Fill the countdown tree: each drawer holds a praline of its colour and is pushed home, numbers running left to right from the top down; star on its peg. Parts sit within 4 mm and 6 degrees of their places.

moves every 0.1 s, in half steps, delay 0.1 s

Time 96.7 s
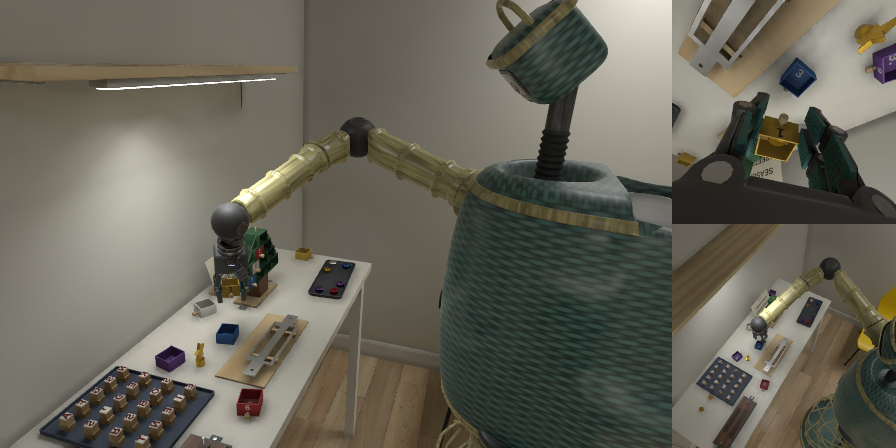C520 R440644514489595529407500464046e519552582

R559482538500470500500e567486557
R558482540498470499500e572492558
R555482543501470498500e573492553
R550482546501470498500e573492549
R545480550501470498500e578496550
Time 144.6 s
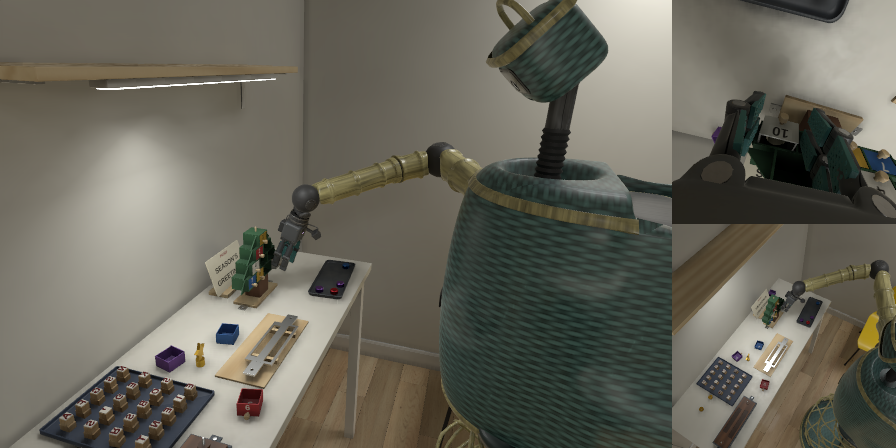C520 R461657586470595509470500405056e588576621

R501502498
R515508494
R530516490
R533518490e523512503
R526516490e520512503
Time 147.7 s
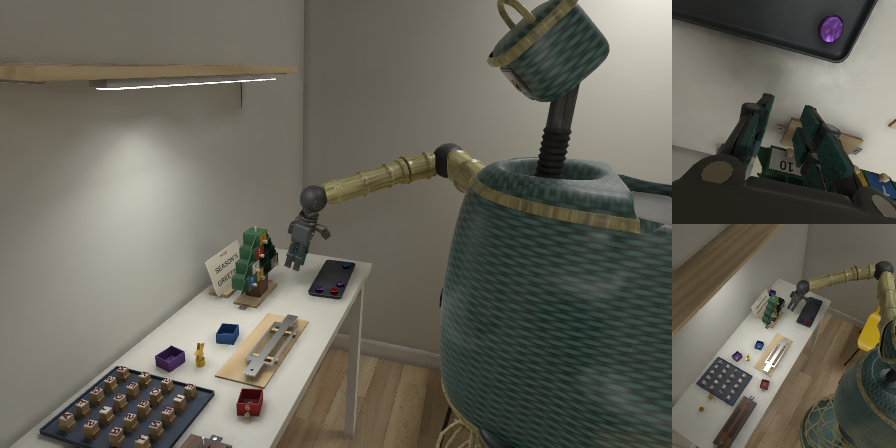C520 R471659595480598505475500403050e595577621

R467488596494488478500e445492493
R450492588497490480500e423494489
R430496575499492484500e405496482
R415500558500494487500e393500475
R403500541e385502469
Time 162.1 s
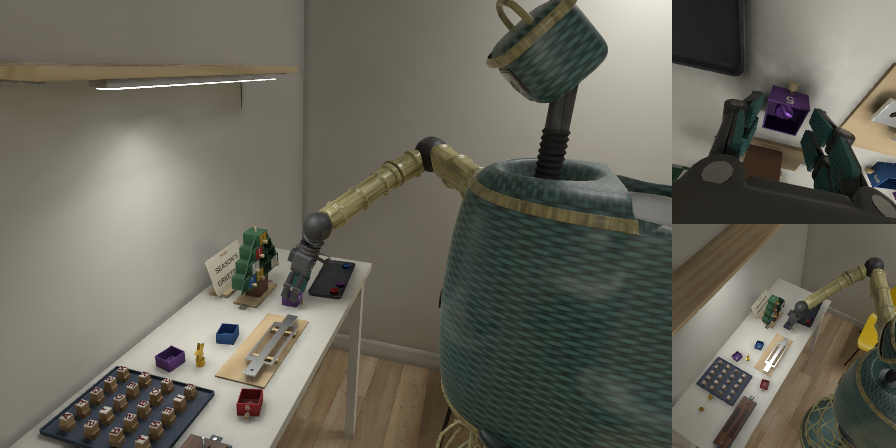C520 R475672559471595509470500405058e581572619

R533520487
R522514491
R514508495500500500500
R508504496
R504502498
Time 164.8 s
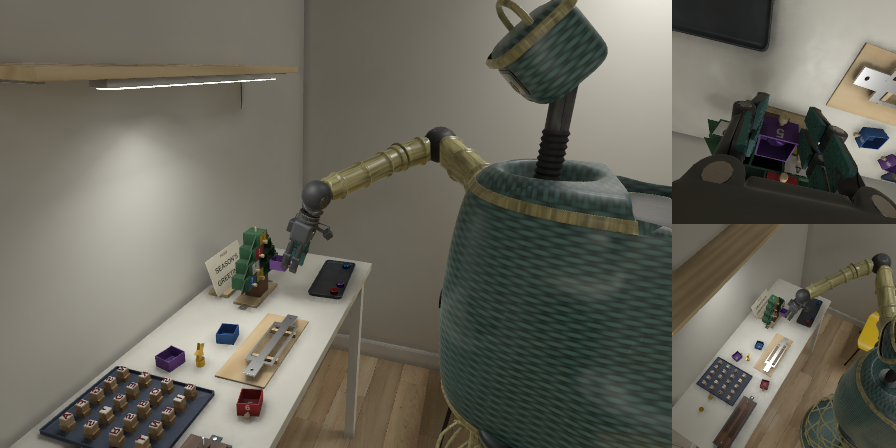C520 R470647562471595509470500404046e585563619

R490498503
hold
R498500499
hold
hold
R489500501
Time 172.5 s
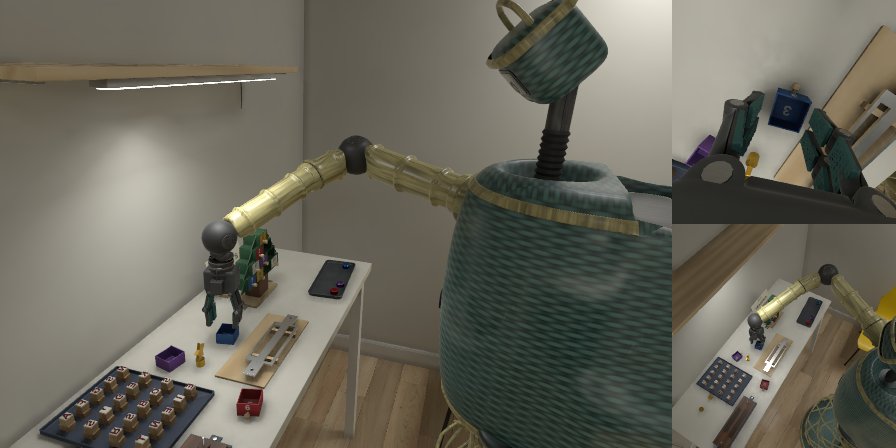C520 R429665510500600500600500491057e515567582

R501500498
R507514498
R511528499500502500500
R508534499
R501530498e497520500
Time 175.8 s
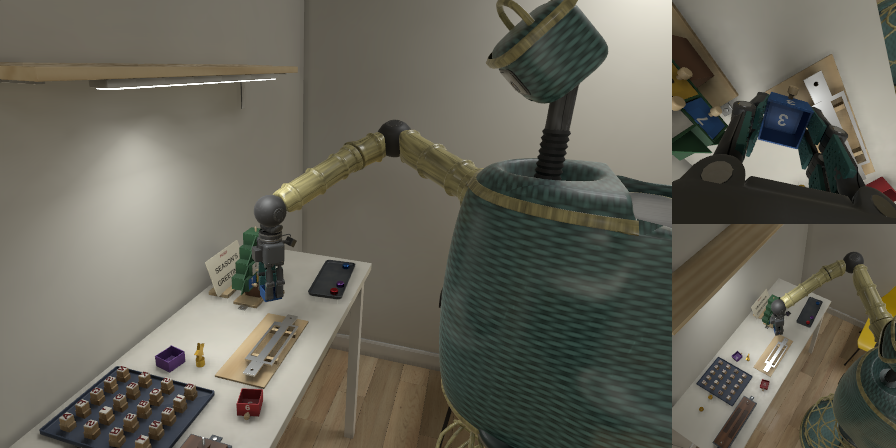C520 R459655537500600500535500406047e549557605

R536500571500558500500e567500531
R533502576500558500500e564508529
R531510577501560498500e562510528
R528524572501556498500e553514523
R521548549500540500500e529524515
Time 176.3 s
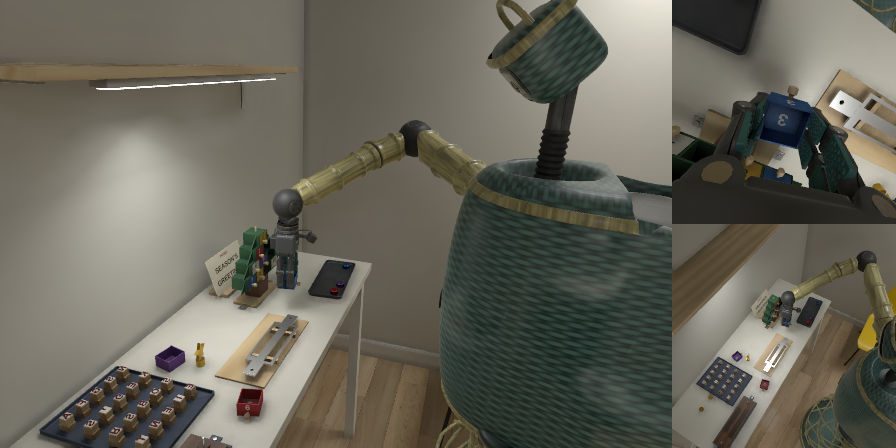C520 R469657557500600500480500402047e566559613

R512568524500520500500e501530506
R504566508e487528500
R500550500e490518500
R500532497e493512500
R501522498e491512498
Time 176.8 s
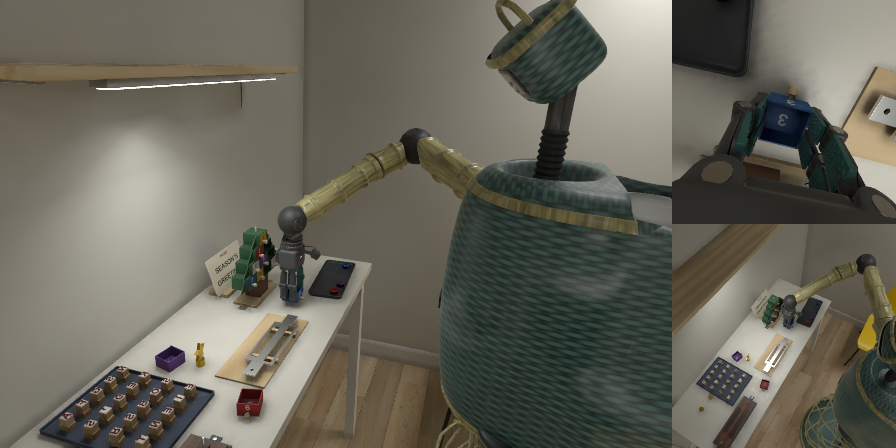C520 R470672560500600500471500404047e565565614

R498514499
R498510499
hold
R500500497500500500511
hold
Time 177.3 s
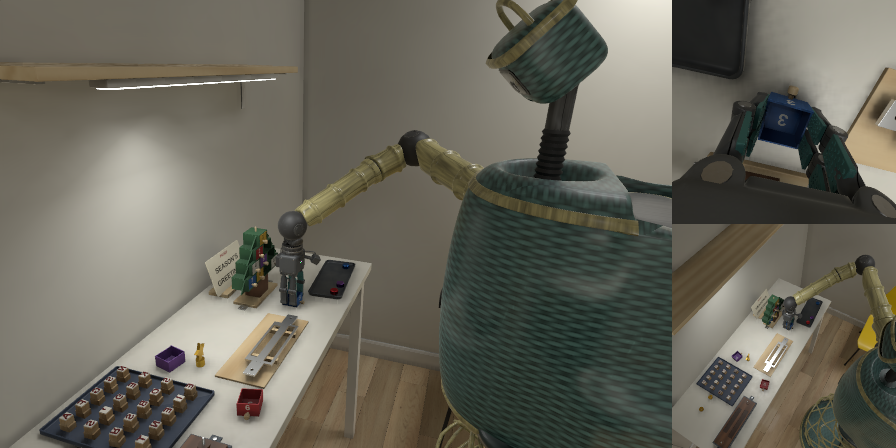C520 R470675560500600500471500404048e564566614

R500498500
R500498500
hold
hold
R502480501
R507458510502502501500
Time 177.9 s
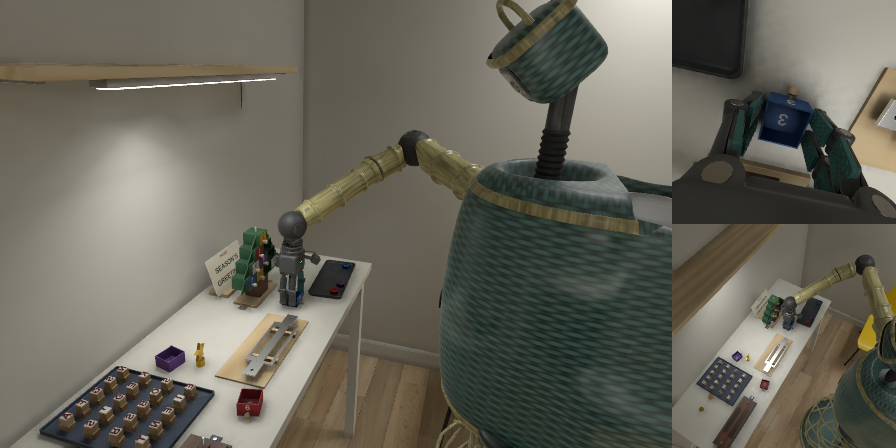C520 R470674560500600500471500404058e565565614

R521444531502506504500e556484516
R537446554502512507476e587490524
R549458571503514510500e600500524
R552472580504514511500e609508523
R555482583505516509500e607520519
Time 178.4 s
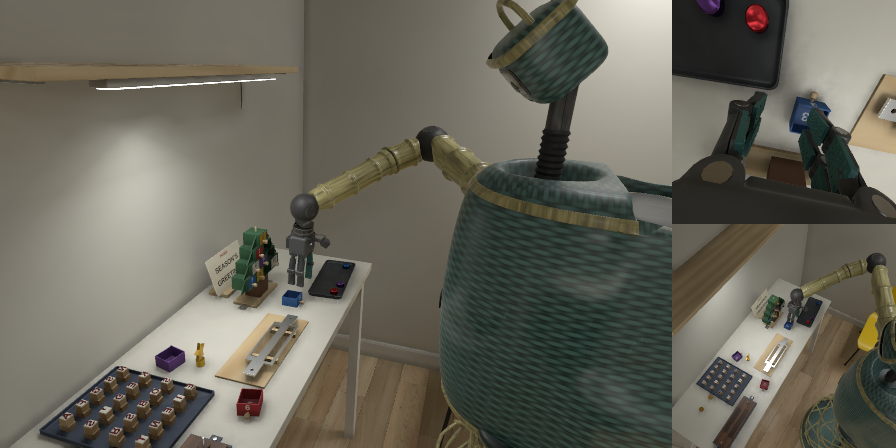C520 R479662573494600502463500407034e588564619

R557488584505516509500
R558492585505516509500
R558494588505516509500
R558496585507516510500
R558500585508516509500
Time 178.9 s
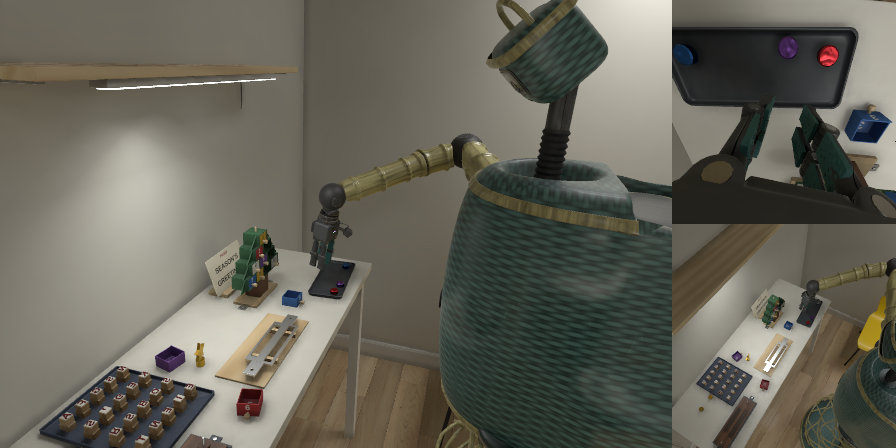C520 R496659599484598509448499415034e618571621

R557502587508516509500
R557506584508516509500
R553514579508516509500
R546522568507514508500
R531528549505510504500
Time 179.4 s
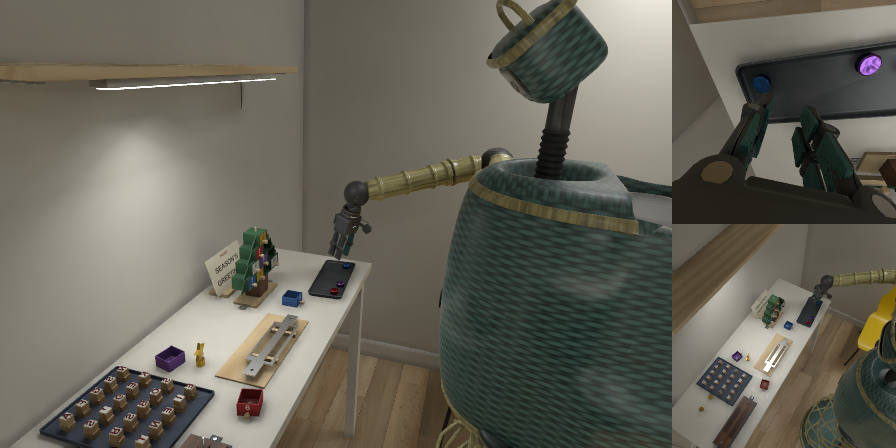C520 R511662621477596518436499423034e640581618

R520530530503506502500
R509524515
R505518504
R501512498
R498508499
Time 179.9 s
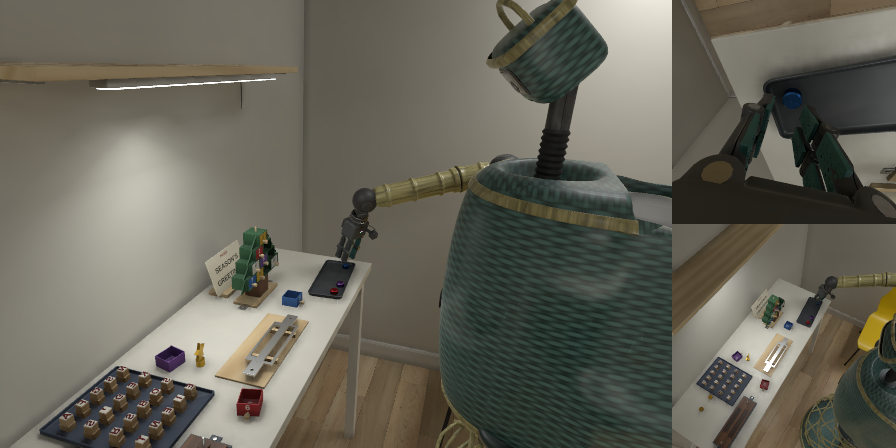C520 R514668626477595520434500425034e643583617

hold
hold
R500498497
hold
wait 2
R496506495
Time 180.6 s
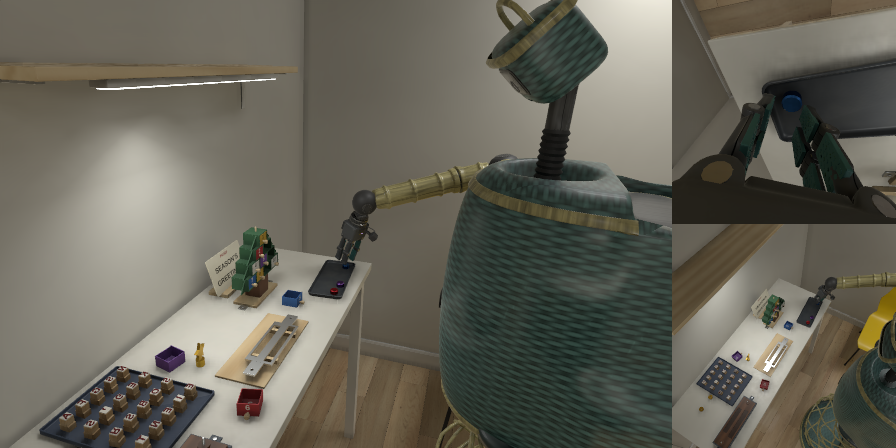C520 R513669626477595520434500425034e643583617

R493514492
R492516497
R496514499
R499510502502500501500
R499506502
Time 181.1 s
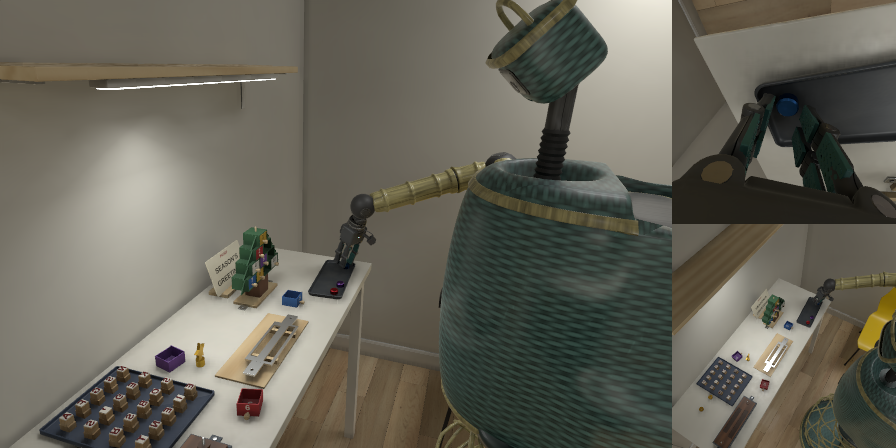C520 R512673625477595520434500425034e640582618

hold
hold
R500498497500500500489
hold
hold
hold
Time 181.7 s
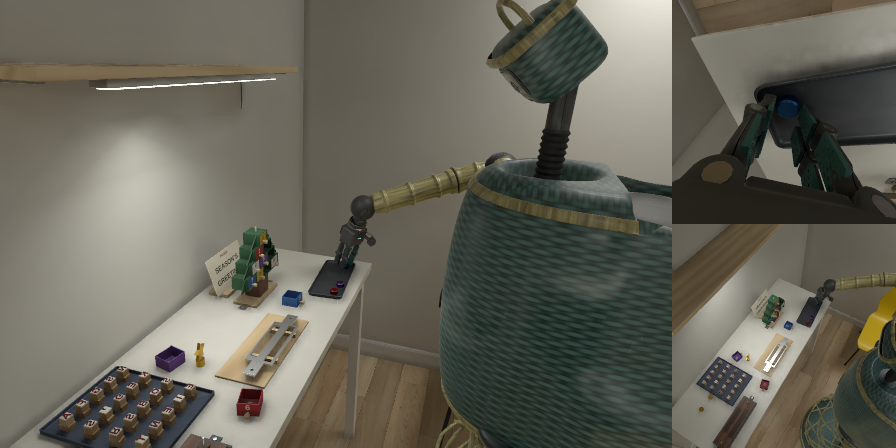C520 R512673625476595520434500425026e640582618

hold
hold
R498478499
R495456494
R486438476500496500500
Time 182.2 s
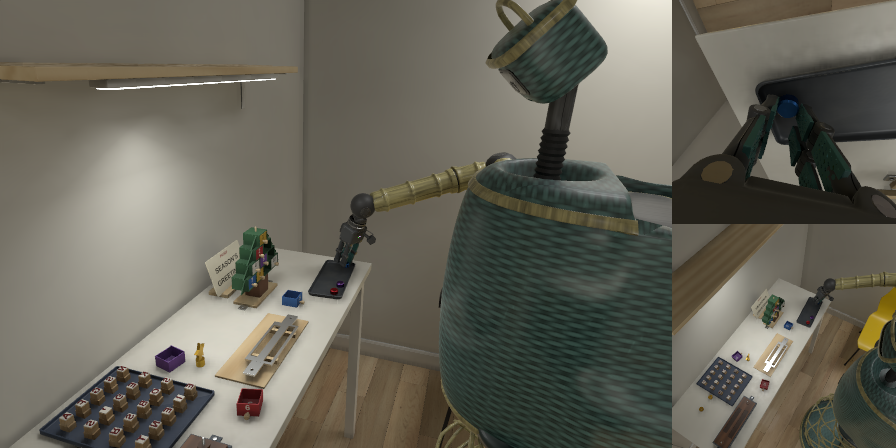C520 R511669625476595520434500425025e641582618

R475432458501492498500
R460440437501488498500e468482508
R450456424500486500500e450476509
R446474416498484499500e439468511
R445480414500484500500e427468509
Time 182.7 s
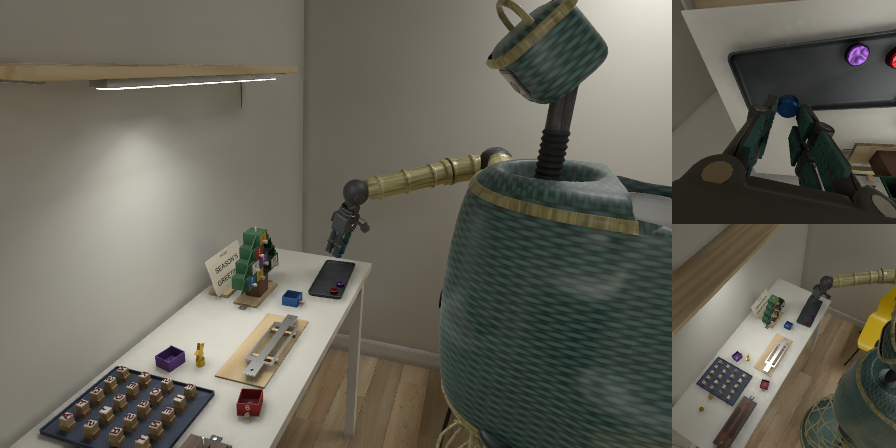C520 R501655608475595518443500418025e631576620

R444490412500484500500
R443496410500484500500
R442496412499484502500
R443496413499484502500
R446498413500484500500e412474496
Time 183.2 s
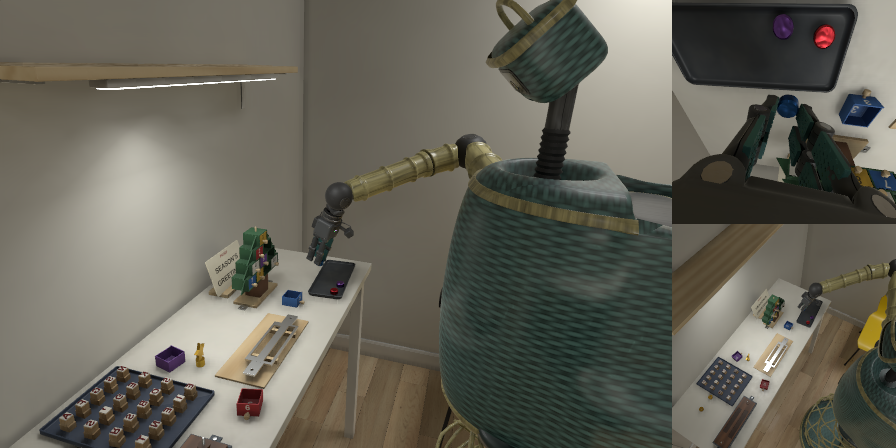C520 R485654585472595514456501410025e608567621

R446500413498484499500e412476493
R448504417497484500500e413480488
R451504427499486502500e423482489
R463506444500490500500e437490490
R475506460500492500500
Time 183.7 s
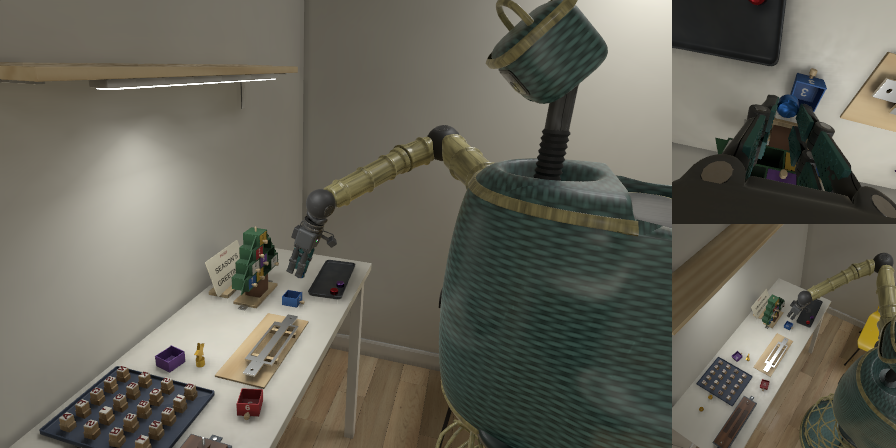C520 R472655564471595510468501405025e585561618

R484506475
R491506483499496502500
R495506491
R498506496
R501504498
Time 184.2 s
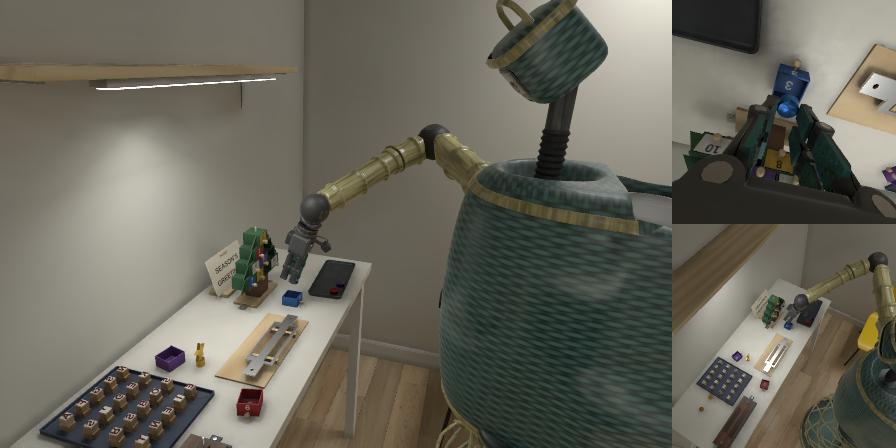C520 R469657560470595509471500404025e580561617

hold
R500500500
hold
R500502500
R496516499
R492530501
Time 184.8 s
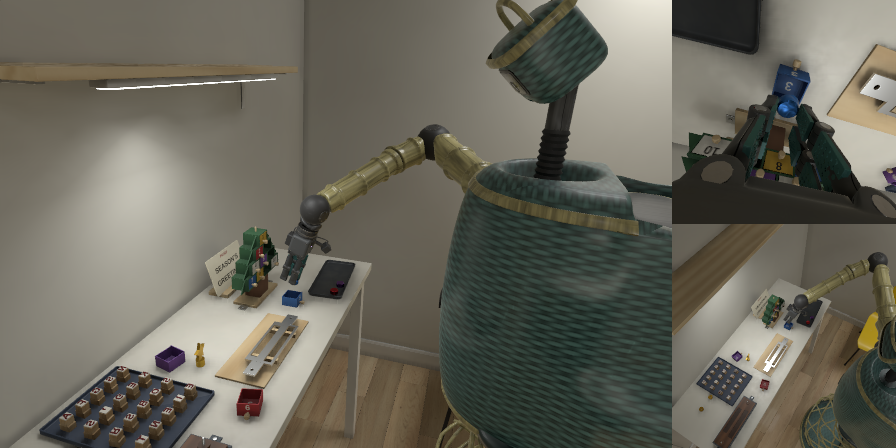C520 R469658561470595509471500404025e580562617

R492536501
R494532501
R498524499
R498518499e494514501
R498512499
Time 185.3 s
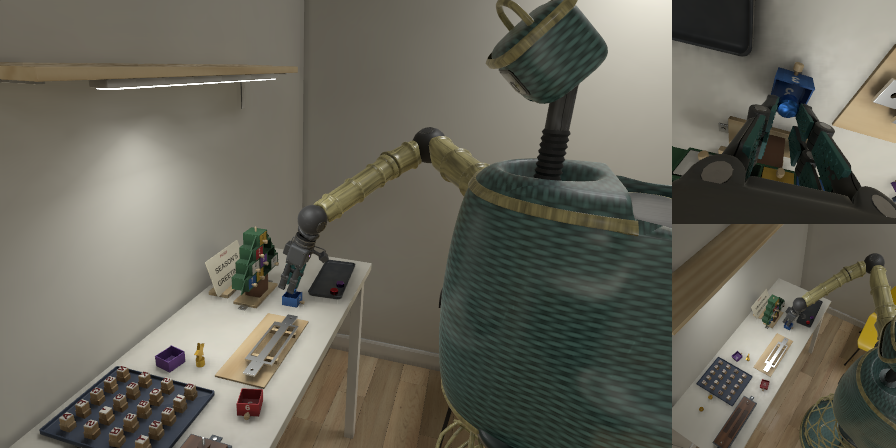C520 R468666561470595509471500404025e576565617

R500508500
hold
R501500498500502500503
hold
R500498497500500500532
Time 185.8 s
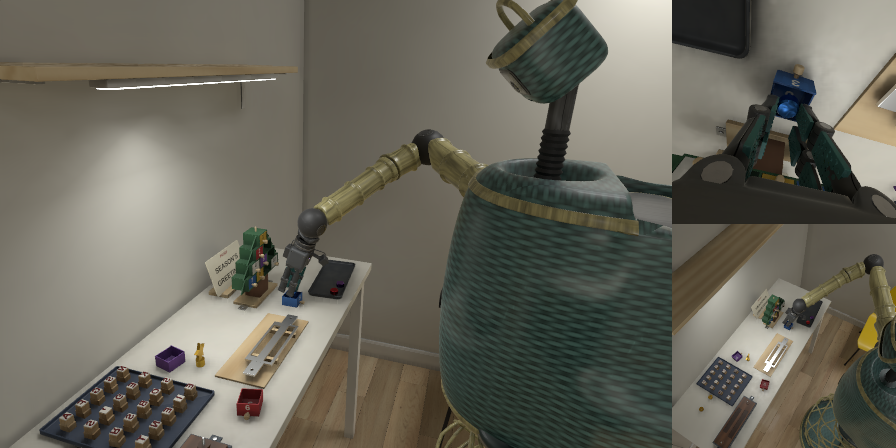C520 R468668561470595509470500405028e576565617

hold
hold
R500500500
hold
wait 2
R519510492
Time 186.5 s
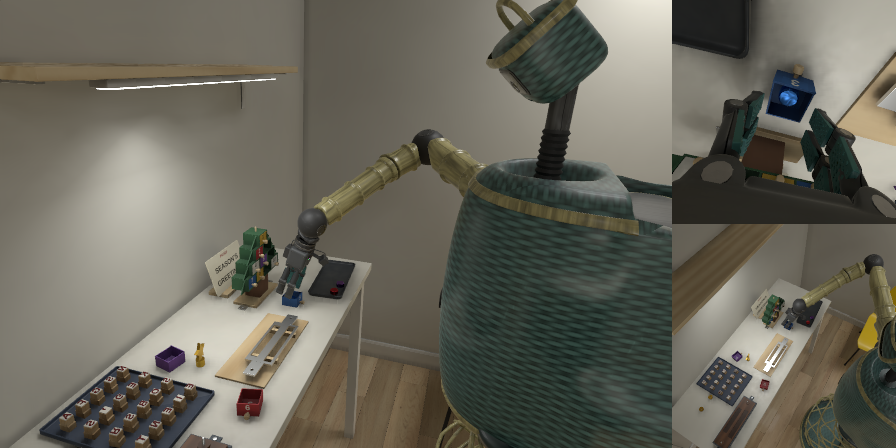C520 R468668561470595509470500405058e576565617

R538522486
R545526487
R543524487
R533520487
R522512491e512512504
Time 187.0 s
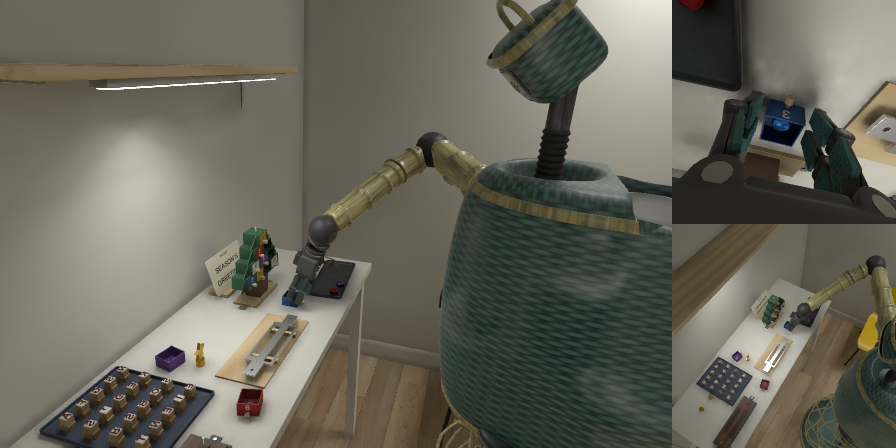C520 R478673558470595509470500405058e581568619

R514508495e512514504
R508506499e504504501
R506502499500498500500e503498500
hold
hold
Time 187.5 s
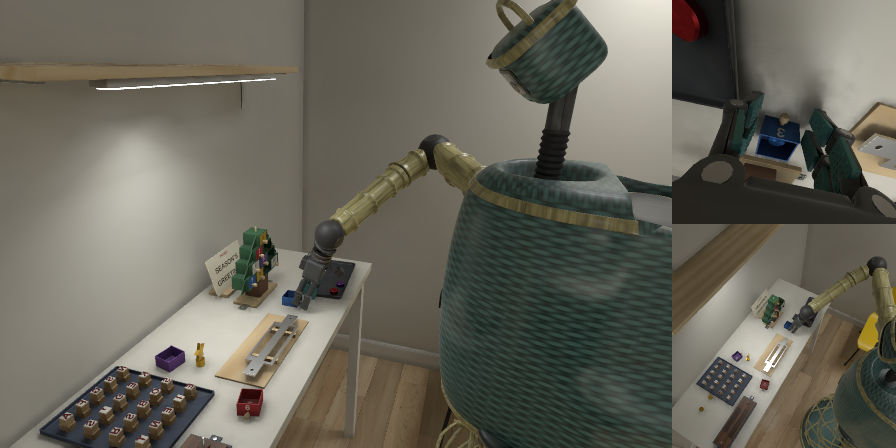C520 R480675557470595509471500404058e583569619

R498500499500500500485
hold
hold
hold
hold
R501500498501500498496
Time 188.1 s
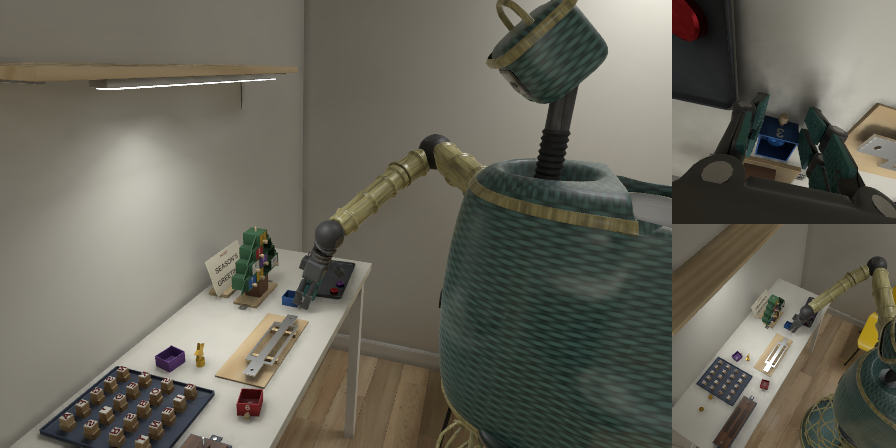C520 R480675557470595509471500404047e583569619

hold
R500500500500500500500
hold
R500496500
R500480497
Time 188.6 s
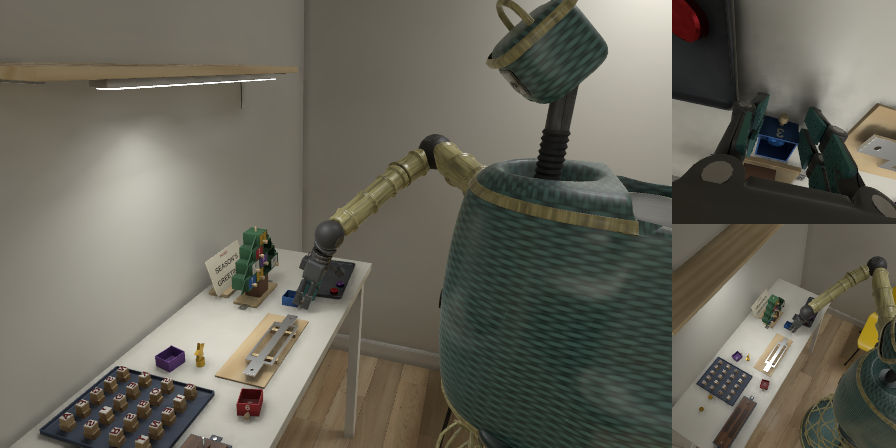C520 R480675557470595509471500404046e583569619

R500458497
R498430499e520478500
R497412500e527472501
R494402505e527466498
R490402510e521468496
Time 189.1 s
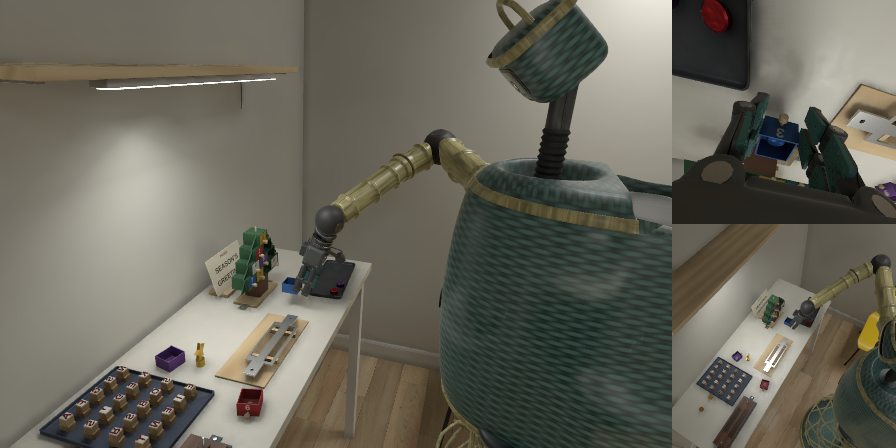C520 R480656558470595509471500404046e589562619

R482408514
R475424516
R468446516
R466470512
R473488509
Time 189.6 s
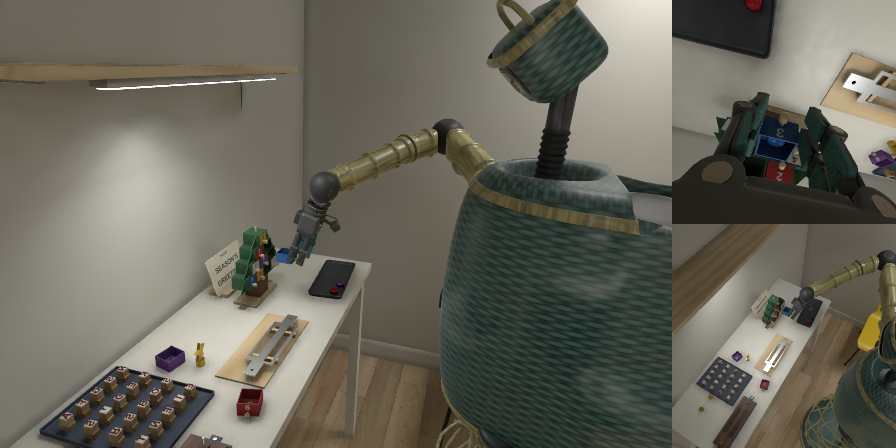C520 R474639561470595509471500404046e589555618

R480496507
R488498503
R492498501
hold
R498500499
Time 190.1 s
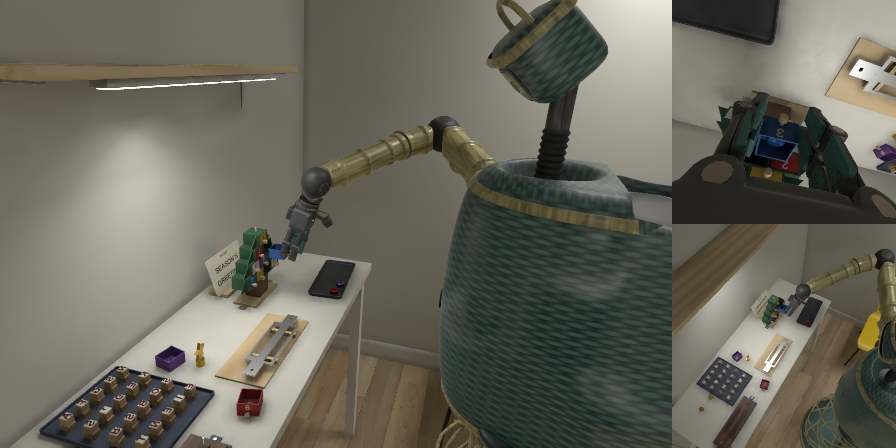C520 R470638563470595509471500404046e587554617

hold
hold
R500500513
R500500526e516512505
R498500532e516514505
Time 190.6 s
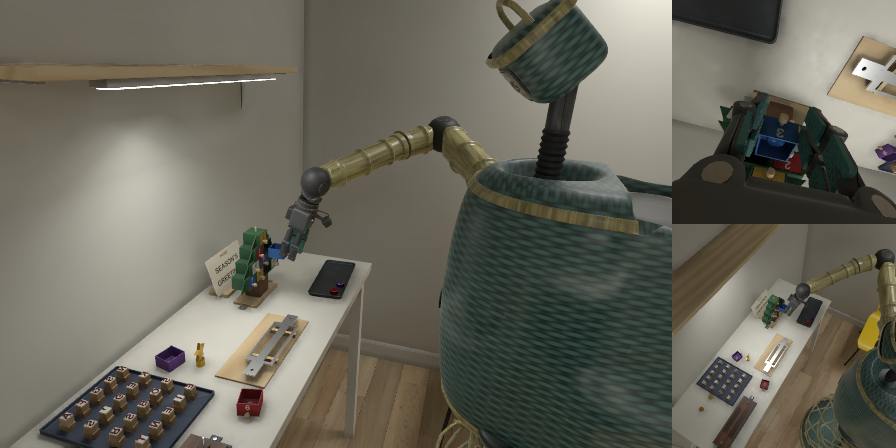C520 R469638566470595509471500404046e588555617

R494502528502502501500
R485500519
R480498510
R482498504
R486500502
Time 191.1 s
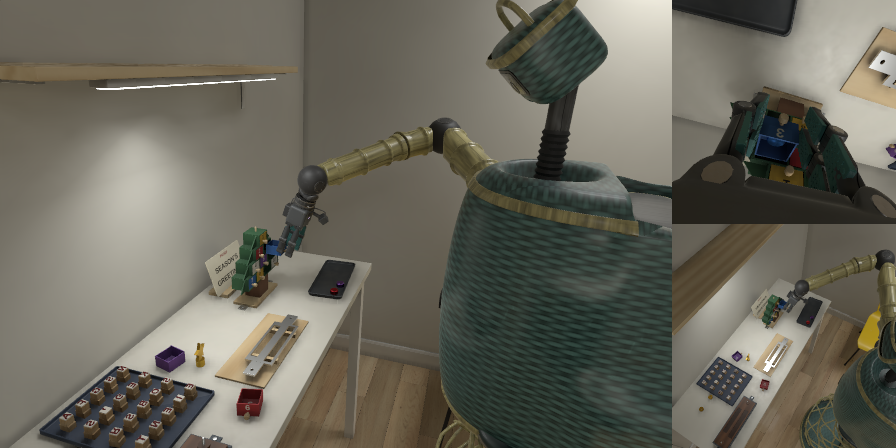C520 R466638571470595510470501405046e587555617

R490500503
R494500501
R496500499
hold
hold
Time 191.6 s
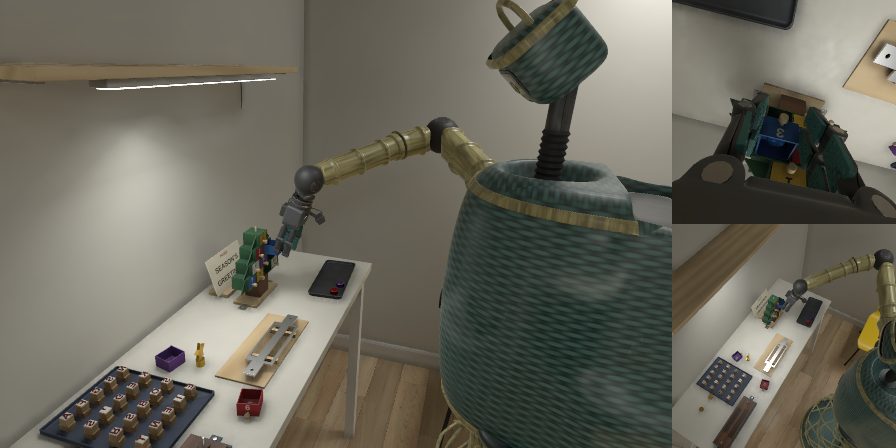C520 R464638571470595510470500405046e586555617

R501498498
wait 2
R490500503
R479500504
R475502506
R478500506
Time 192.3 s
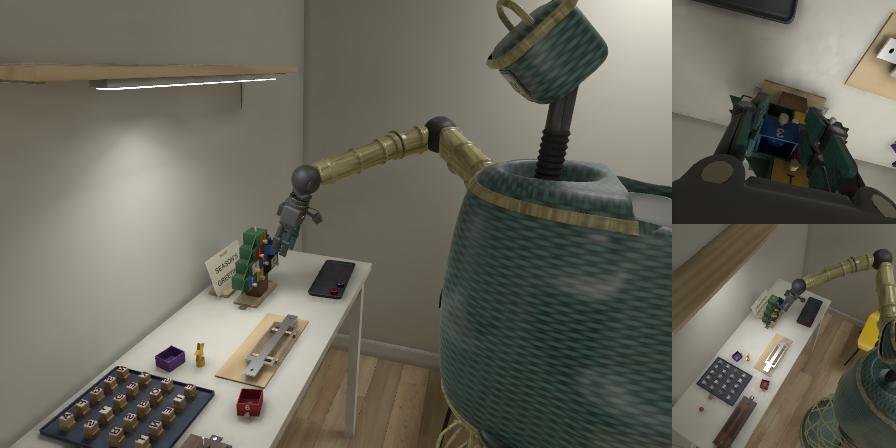C520 R460639572470595510470500405047e583554616

R484500505e490506500
R488498503
hold
R497498498500500500510
R500498497500500500509
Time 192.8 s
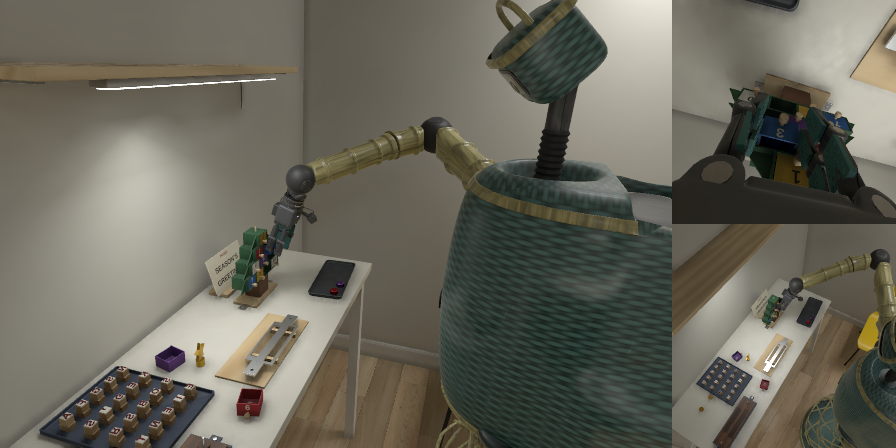C520 R458638573470595510470500405048e581555616

hold
hold
R504502498
R516508495
R530516490
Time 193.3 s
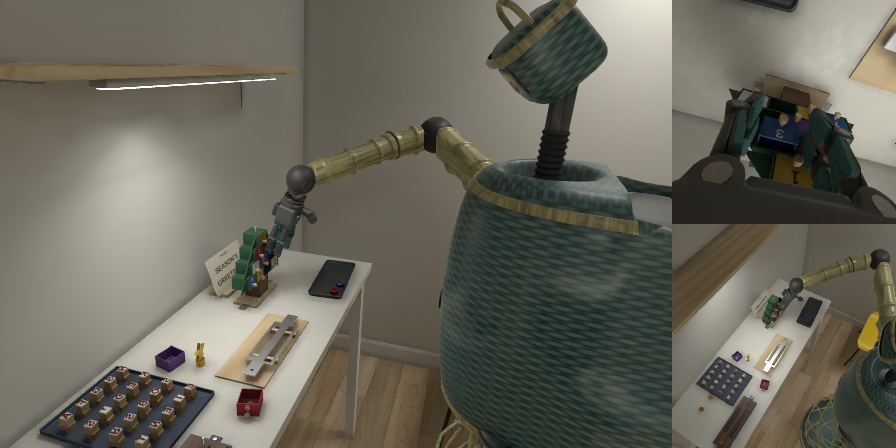C520 R459639573470595510470500405056e582555616

R533518487
R526514490
R514508495
hold
hold
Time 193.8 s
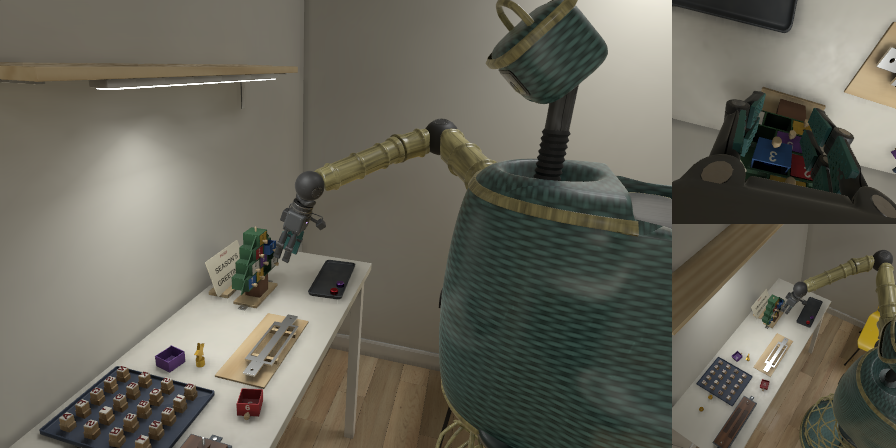C520 R465642571470595510470500405056e586557617

R500498497498500499460
R500498497498500499460
R501500498500500500460
R500500500500500500474
hold
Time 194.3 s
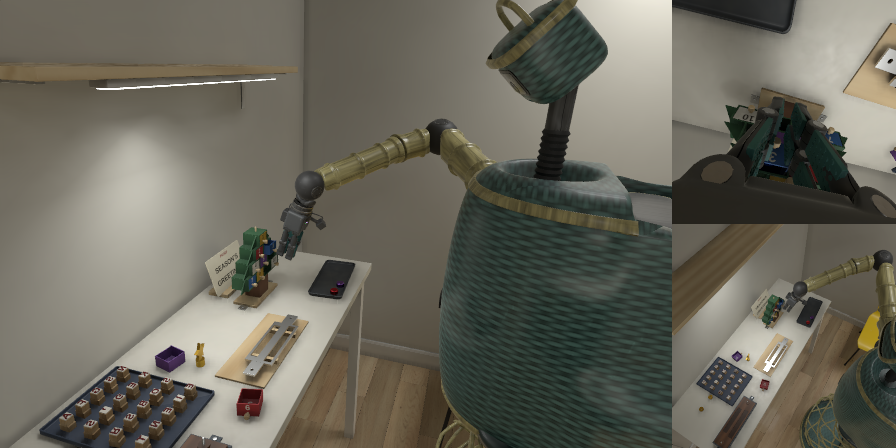C520 R465642571470595509470500405004e586557617

hold
R498498499
R489498501
R476500504
R474500505
R478500506e484504498
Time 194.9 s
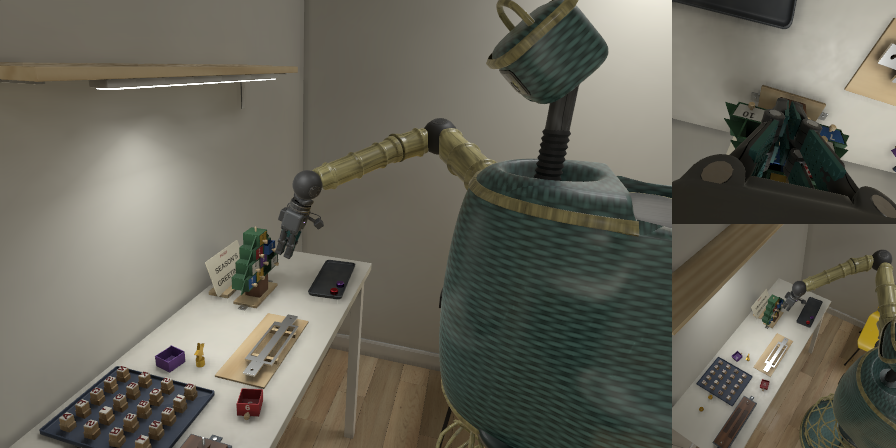C520 R461642572471595509470500405003e582556616

R486498505
R490500503
hold
R497500500502500501500
R497500500
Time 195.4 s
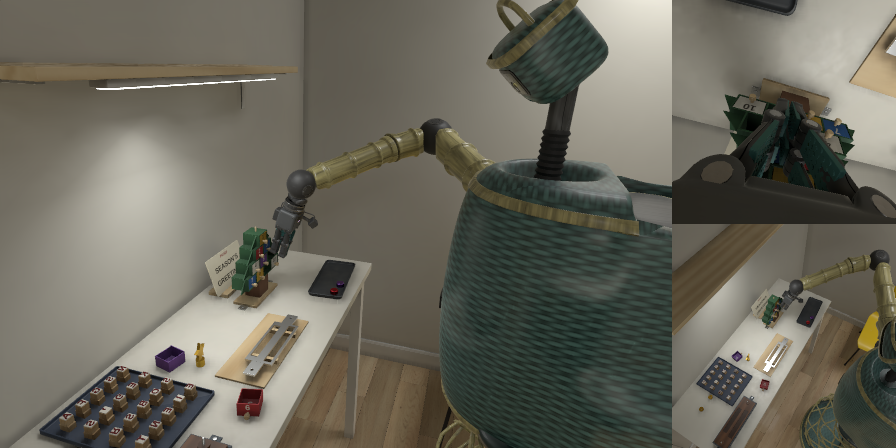C520 R459642573471595509470500405000e581556616

R496500499
R500500497
R516500489500498500500
R534500476500496500500
R536500447500492497500
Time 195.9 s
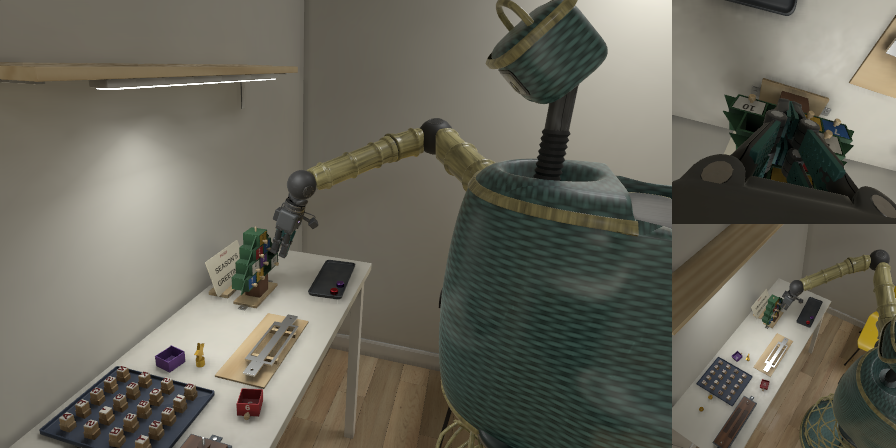C520 R462643570470595509472500404003e583556617

R523500417500486497540e479494494
R498502400499480494540e450492487
R480504399499476494540e427484477
R465506398498476493534e412482470
R458504400498474493500e406488465
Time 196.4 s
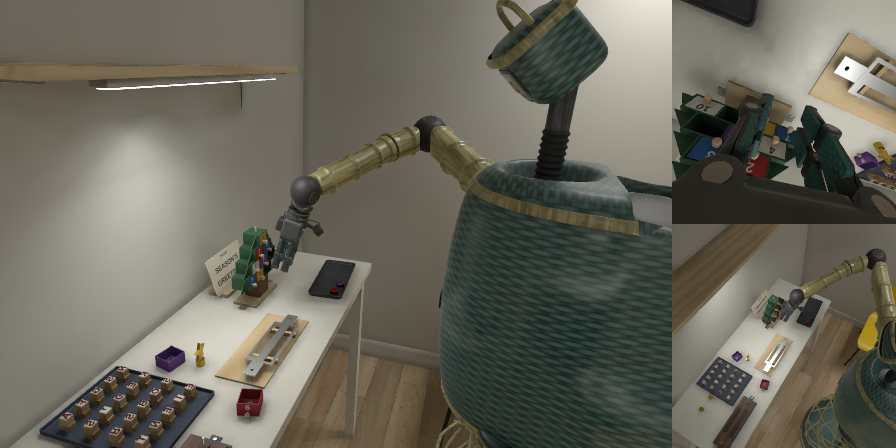C520 R462643548473596504487501401047e568553612

R451506407500472493500e405492462
R445508407500468493500e401492454
R439510412500466493500e404498451
R435510417500464493500e405504447
R431510419500462493500e406508442
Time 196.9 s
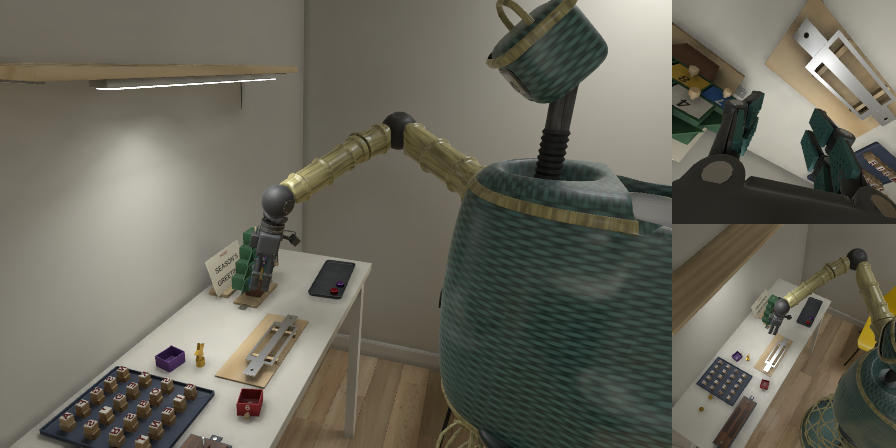C520 R447645523480598498516501401058e541551599

R427512421502460491500e405514437
R425514427502460491500e409518435
R424514431503458492500e412520430
R423514433505458494500e413526426
R422518435505458494500e417530421
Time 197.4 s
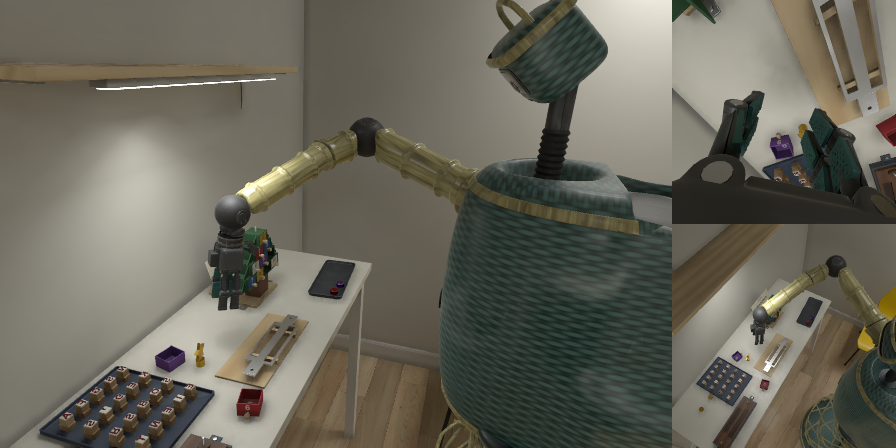C520 R427649503491599494553500415058e516556580

R419520435506458495500e419532415
R423526436506460495500e424532411
R430532441508462496500e430534411
R438538450508466496500e443540420
R454538465506476499500
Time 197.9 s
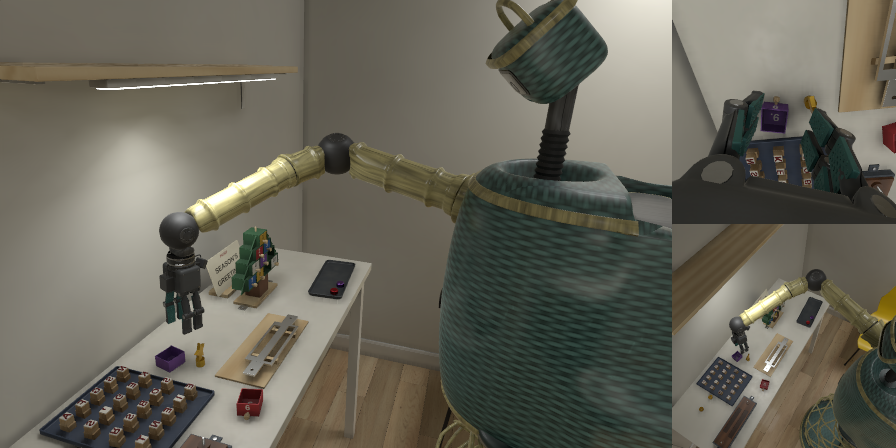C520 R405657485500600498582499443058e496566556

R472534481504486501500
R488528493502492501500
R495520496
R498514499
R500510500
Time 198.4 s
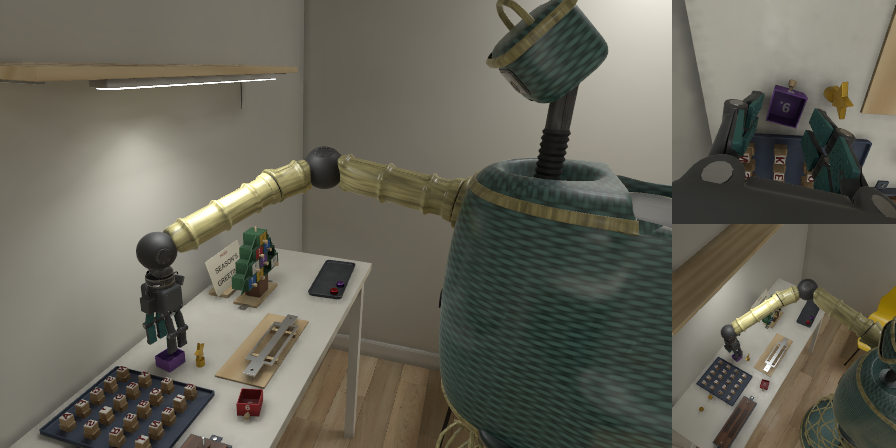C520 R401664481500600500586500450058e492571550

R500504503
hold
hold
hold
R504516498e500514503
